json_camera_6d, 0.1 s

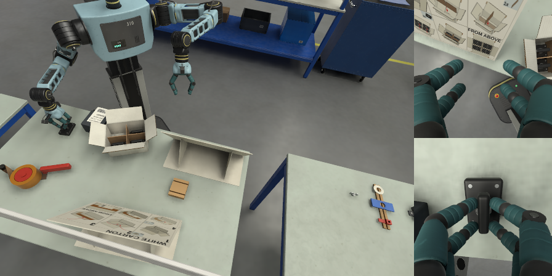R -804 -79 1180, -8 57 82, -99 -12 -1, 13, tips 19 -13 132, 19 16 131, -19 15 131, -19 -14 131. L -116 -225 1003, -3 87 50, -99 4 -12, 49, tips 19 33 131, 19 -33 131, -19 -33 131, -19 33 131. Base. Camera 1835, 8 -57 -81
{"right": {"position": [-0.804, -0.079, 1.180], "rotation": [-0.091, 0.810, -0.579, -0.993, -0.119, -0.010], "gripper": 0.013, "thumb": [0.019, -0.013, 0.132], "index": [0.019, 0.016, 0.131], "middle": [-0.019, 0.015, 0.131], "ring": [-0.019, -0.014, 0.131]}, "left": {"position": [-0.116, -0.225, 1.003], "rotation": [0.120, 0.496, -0.860, -0.992, 0.038, -0.117], "gripper": 0.049, "thumb": [0.019, 0.033, 0.131], "index": [0.019, -0.033, 0.131], "middle": [-0.019, -0.033, 0.131], "ring": [-0.019, 0.033, 0.131]}, "base": [0.000, 0.000, 0.000]}

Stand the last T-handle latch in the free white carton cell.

{"right": {"position": [-0.803, -0.079, 1.180], "rotation": [-0.092, 0.810, -0.579, -0.993, -0.119, -0.009], "gripper": 0.000, "thumb": [0.019, -0.004, 0.128], "index": [0.019, 0.002, 0.126], "middle": [-0.019, 0.003, 0.127], "ring": [-0.019, -0.004, 0.126]}, "left": {"position": [-0.116, -0.225, 1.003], "rotation": [0.120, 0.496, -0.860, -0.992, 0.038, -0.116], "gripper": 0.050, "thumb": [0.019, 0.033, 0.130], "index": [0.019, -0.033, 0.131], "middle": [-0.019, -0.033, 0.131], "ring": [-0.019, 0.033, 0.131]}, "base": [0.000, 0.000, 0.000]}
